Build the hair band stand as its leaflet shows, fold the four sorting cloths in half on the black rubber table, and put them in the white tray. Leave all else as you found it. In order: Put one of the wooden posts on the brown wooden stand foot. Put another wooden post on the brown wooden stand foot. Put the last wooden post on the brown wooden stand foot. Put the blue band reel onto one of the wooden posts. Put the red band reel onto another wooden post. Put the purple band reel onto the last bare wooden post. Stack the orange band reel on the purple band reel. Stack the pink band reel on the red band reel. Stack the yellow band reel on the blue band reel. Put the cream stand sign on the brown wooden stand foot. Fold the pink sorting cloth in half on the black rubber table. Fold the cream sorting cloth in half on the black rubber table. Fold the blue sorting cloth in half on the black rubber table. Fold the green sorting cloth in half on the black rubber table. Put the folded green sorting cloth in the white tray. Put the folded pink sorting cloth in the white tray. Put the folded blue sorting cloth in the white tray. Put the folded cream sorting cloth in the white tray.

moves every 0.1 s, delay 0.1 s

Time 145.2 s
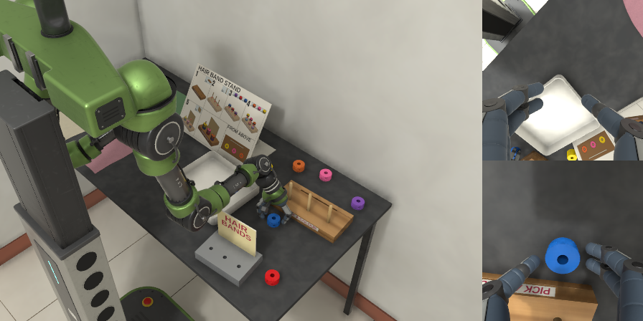C543 R529854542500600500411500545061t500461646i512539647m488538646e462776484 L421808589500600500499500600050t500534645i512467646m488467646e349776531

hold
R500501499
R500500499
hold
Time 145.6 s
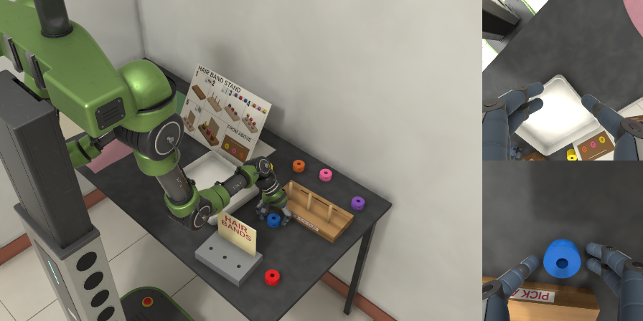C543 R529856542500600500411500545062t500460646i512539647m488539646e462775484 L421808589500600500499500600050t500534645i512467646m488467646e349776531

hold
Rt500504500i500496500m500496500
Rt500505500i500495500m500495500
Rt500505500i500495500m500495500
Rt500505500i500495500m500495500
Rt500505500i500495500m500495500
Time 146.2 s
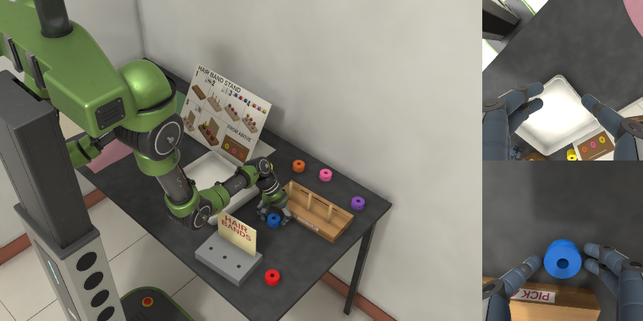C543 R529856542500600500411500545054t500464646i512535647m488536646e463775484 L421808589500600500499500600050t500534645i512467646m488467646e349776531

Rt500505500i500495500m500495500
Rt500505500i500495500m500495500
Rt500505500i500495500m500495500
Rt500505500i500495500m500495500
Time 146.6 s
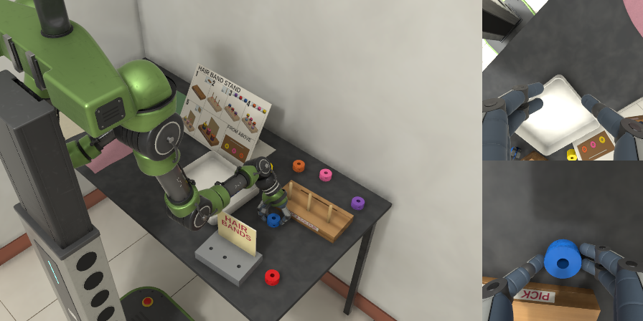C543 R529856542500600500411500545044t500469646i512530647m488530647e463775484 L421808589500600500499500600050t500534645i512467646m488467646e349776531

Rt500500499i500495500m500501500
Rt500503499i500498499m500498499
Rt500508498i500496499m500495499
Rt500512497i500494498m500492498
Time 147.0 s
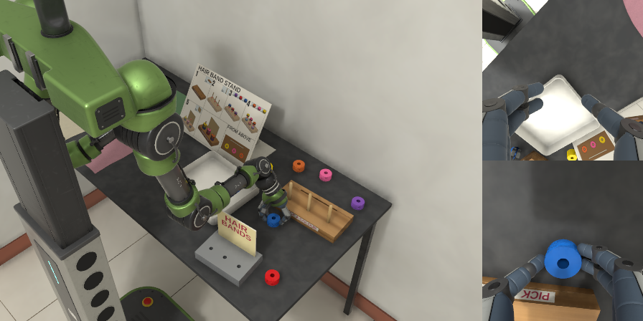C543 R529856542500600500411500545041t500470645i512527647m488529647e463775484 L421808589500600500499500600050t500534645i512467646m488467646e349776531

Rt500512497i500492498m500491498
hold
Ri500491498
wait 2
R499496499
R499492499
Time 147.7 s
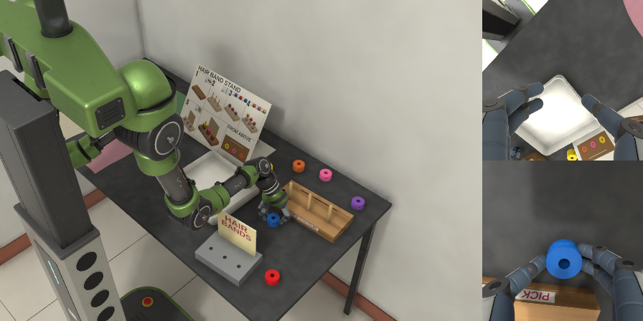C543 R529856542500600500411500545038t500473645i512527647m488529646e463775484 L421808589500600500499500600050t500534645i512467646m488467646e349776531

R499485499
R500478500
R501468501
R502461502499500500500
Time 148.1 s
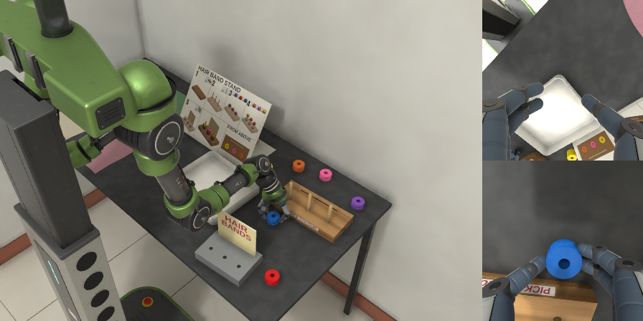C543 R529852542500600500411500545038t500473645i512527647m488529646e462776483 L421808589500600500499500600050t500534645i512467646m488467646e349776531

R505455506
R508451510
R511447515
R512446517
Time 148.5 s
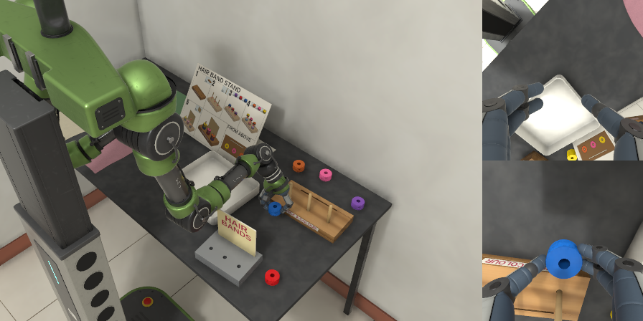C543 R530839544501600500411501545038t500473645i512527647m488529646e462776484 L421808589500600500499500600050t500534645i512467646m488467646e349776531

R514449519
R515456520
R518469524
R521481527
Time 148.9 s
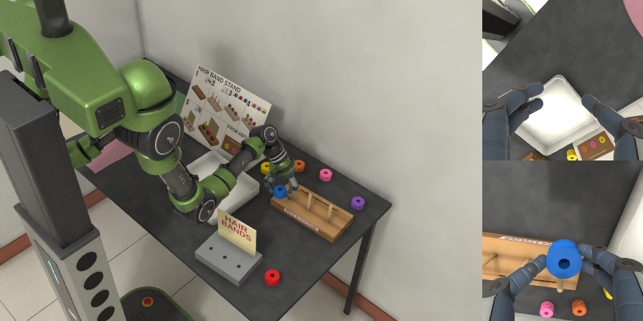C543 R535824550501600499411501545038t500473645i512527647m488529646e466773489 L421808589500600500499500600050t500534645i512467646m488467646e349776531

R522491529
R522497528
R518502523
R513506517
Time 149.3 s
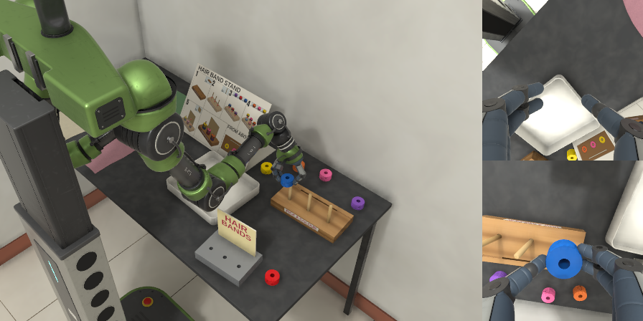C543 R541819558500600499411501545038t500473645i512527647m488529646e473769498 L421808589500600500499500600050t500534645i512467646m488467646e349776531

R507509509
R503511504
R501509501
R500507500
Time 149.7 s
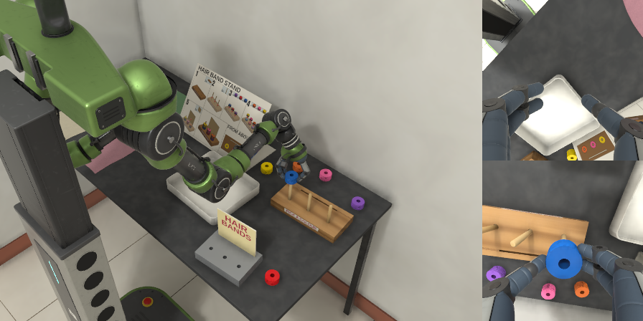C543 R545822563500600499411501545038t500473645i512527647m488529646e476766502 L421808589500600500499500600050t500534645i512467646m488467646e349776531

hold
hold
hold
hold
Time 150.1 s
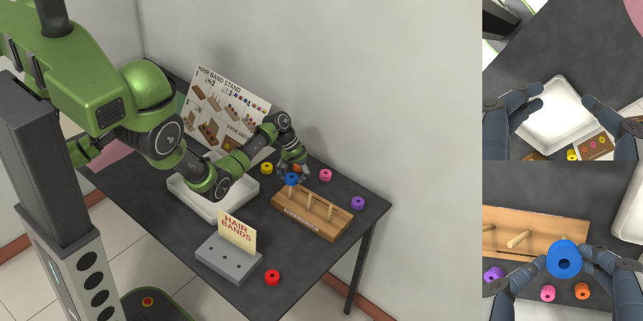C543 R545824563500600499411501545038t500473645i512527647m488529646e477766503 L421808589500600500499500600050t500534645i512467646m488467646e349776531

R499500500
R499501500
R500504499501500500500
R500507499
R500510499
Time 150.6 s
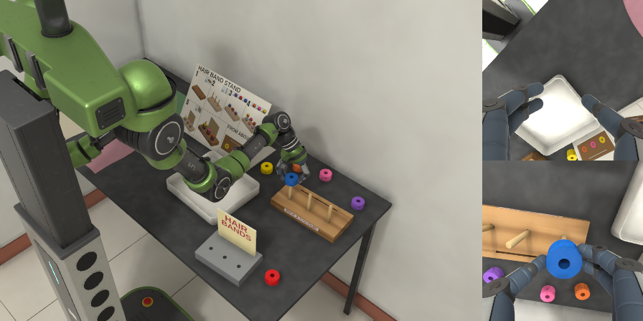C543 R545824563500600499411501545038t500473645i512527647m488529646e476766503 L421808589500600500499500600050t500534645i512467646m488467646e349776531

R499513499
R499517499
R499522499
R499526499
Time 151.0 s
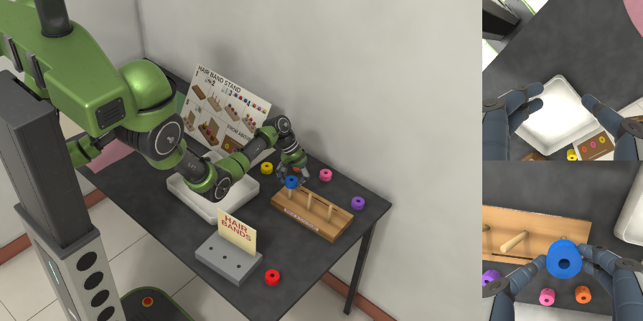C543 R545828563500600500411500545038t500473645i512527647m488529646e477766503 L421808589500600500499500600050t500534645i512467646m488467646e349776531

R499528499
R499528499
R499528499
R499526499
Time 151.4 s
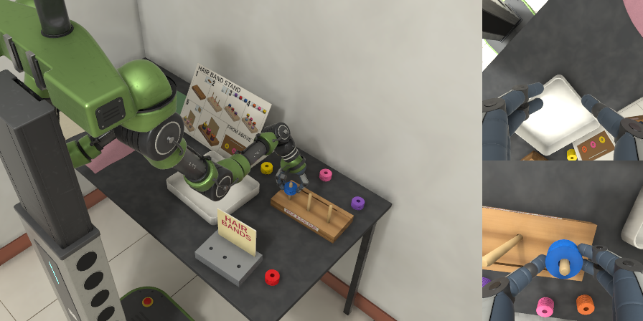C543 R545837563500600500411500545038t500473645i512527647m488529646e477765504 L421808589500600500499500600050t500534645i512467646m488467646e349776531

R500523499
R500518500
R500513499
R499507499
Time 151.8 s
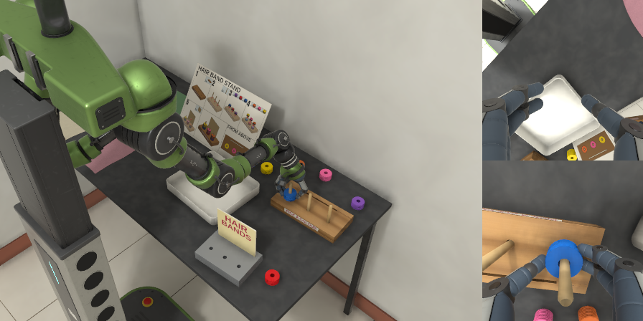C543 R545845563500600500411500545039t500472645i512527647m488529646e479764505 L421808589500600500499500600050t500534645i512467646m488467646e349776531

hold
hold
hold
hold
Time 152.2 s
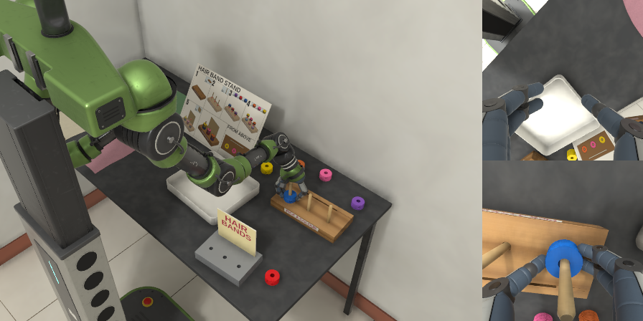C543 R545847563500600500411500545039t500472645i512527647m488529646e479763506 L421808589500600500499500600050t500534645i512467646m488467646e349776531

Rt500509498
Rt500504499i500496499m500496499
Rt500499500i500501500m500501500
Rt500499500i500502500m500502500
Rt500498500i500503500m500503500
Rt500497500i500504500m500504500
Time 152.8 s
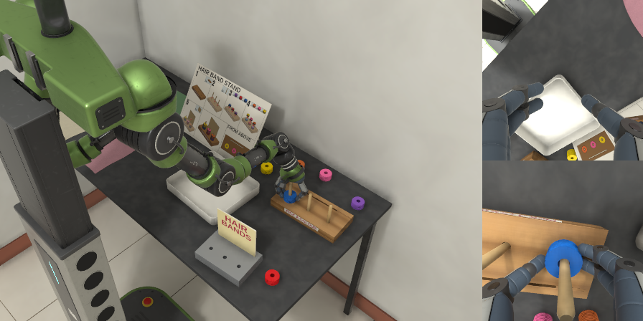C543 R545847563500600500411500545042t500470645i512529647m488531646e479763506 L421808589500600500499500600050t500534645i512467646m488467646e349776531

Rt500492500i500508500m500507500
Rm500505500
hold
hold
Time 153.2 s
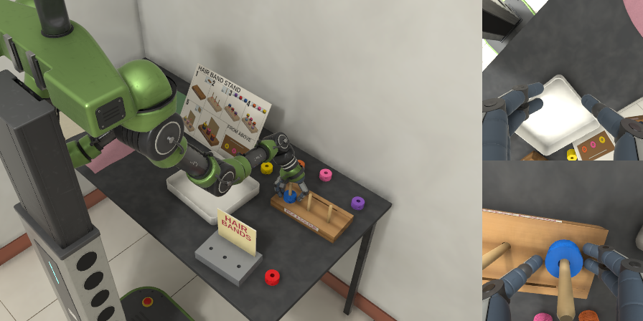C543 R545847563500600500411500545055t500464645i512536647m488536646e479763506 L421808589500600500499500600050t500534645i512467646m488467646e349776531

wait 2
R499496499
R499491499
R499482499
R500473499t500499500m500501500
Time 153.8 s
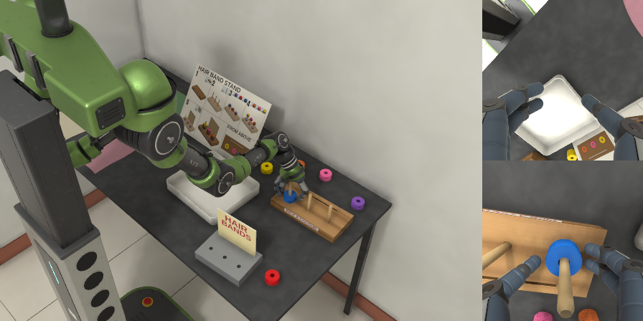C543 R545845563500600500411500545057t500462645i512537647m488537646e479763506 L421808589500600500499500600050t500534645i512467646m488467646e349776531

R500464499
R500458499
R500454499
R499454498500500501500t500499500i500501500m500501500
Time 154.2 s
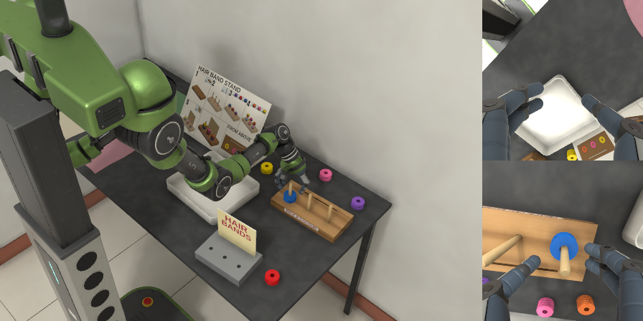C543 R545835563501600500411500545058t500462645i512537647m488537646e477765503 L421808589500600500499500600050t500534645i512467646m488467646e349776531

R498458492
R497465483i500502500
R496476468500499500500
R495487455500498500500t500499500m500501500
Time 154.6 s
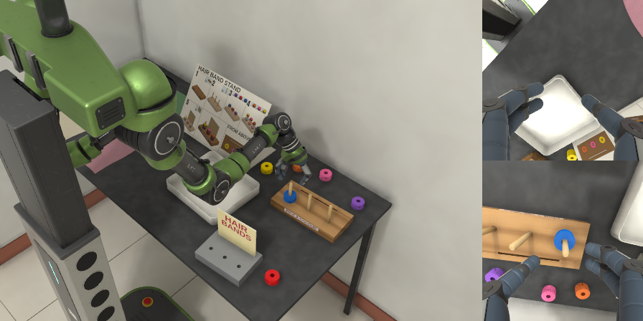C543 R545822560500600500411500545060t500461645i512538647m488538646e476767501 L421808589500600500499500600050t500534645i512467646m488467646e349776531

R494494445500497500500
R493498440t500498500i500501500m500502500
R493500438500498500500
R492501437500498500500
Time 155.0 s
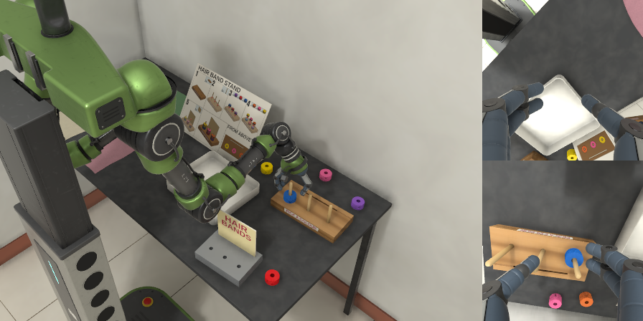C543 R543820544500600501410499543062t500460645i512539647m488539646e470773490 L421808589500600500499500600050t500534645i512467646m488467646e349776531

R492501437499497500500
R492501437499497500500i500501500m500501500
R492501437
R492501437500498500500t500499500i500502500m500501500
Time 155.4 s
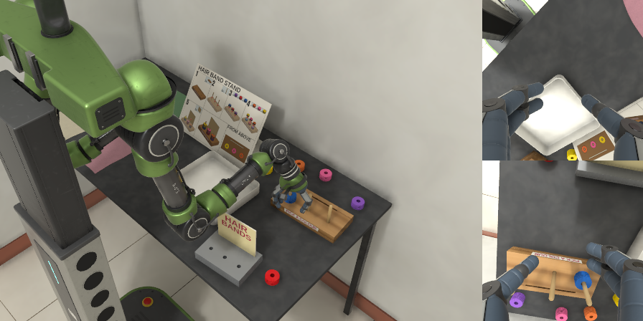C543 R541821524500600501408499540063t500459645i512539647m488540646e461777477 L421808589500600500499500600050t500534645i512467646m488467646e349776531

R491501437500498500500
R490502439500497500500
R484506441
R478510445
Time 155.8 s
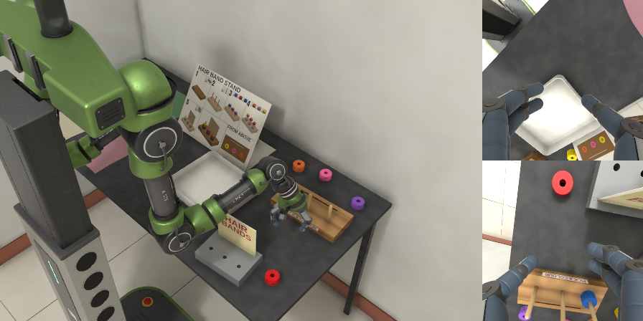C543 R538821505499600501407499538065t500459645i512541647m488540646e451779467 L421808589500600500499500600050t500534645i512467646m488467646e349776531

R471514448
R468517452
R470520458
R475523467
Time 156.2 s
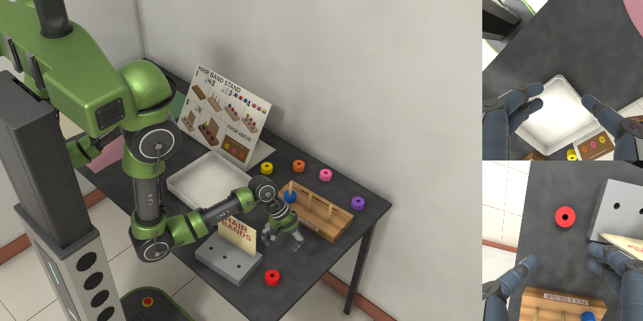C543 R530826489499600501407499537065t500459645i512541647m488540646e438778460 L421808589500600500499500600050t500534645i512467646m488467646e349776531

R483529478
R490534487
R495535494
R498533497
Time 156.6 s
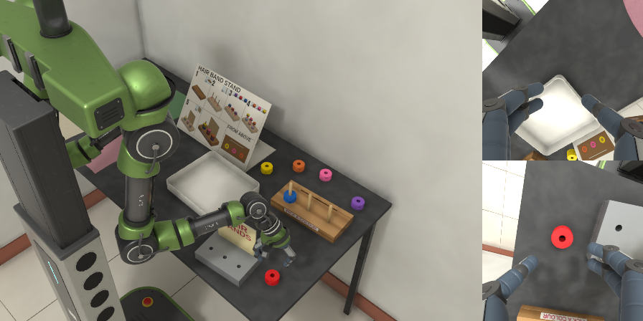C543 R525835482499600501407499537065t500459645i512541647m488540646e429776457 L421808589500600500499500600050t500534645i512467646m488467646e349776531

R499525498
R499517499
R499509500
R499504500
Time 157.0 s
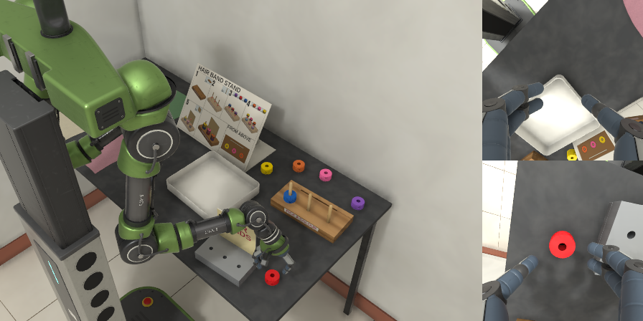C543 R524843481499600500407499537065t500459645i512541647m488540646e428776458 L421808589500600500499500600050t500534645i512467646m488467646e349776531

hold
hold
hold
R500502499
R500504499i500499500
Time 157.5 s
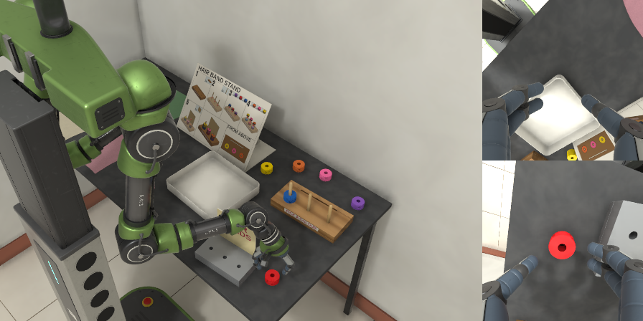C543 R524843482500600501407499537065t500459645i512541647m488540646e428776458 L421808589500600500499500600050t500534645i512467646m488467646e349776531

R500509499
R499514499t500501500m500499500
R499519500t500505500i500497500m500497500
R500522500499500499500t500502500i500498500m500498500
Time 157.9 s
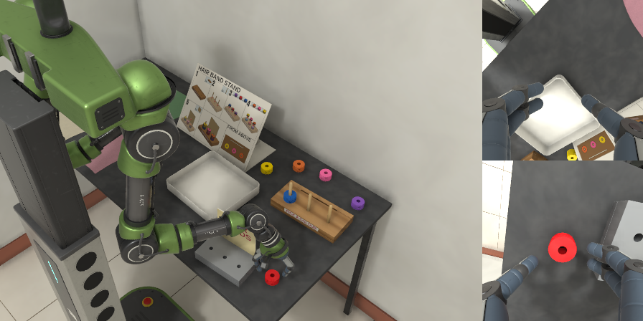C543 R525847481499600500407499537064t500459645i512540647m488540646e429776458 L421808589500600500499500600050t500534645i512467646m488467646e349776531

R500522500t500504500i500497500m500497500
R500520499t500499500i500499500m500500501
R499515499
R500511499
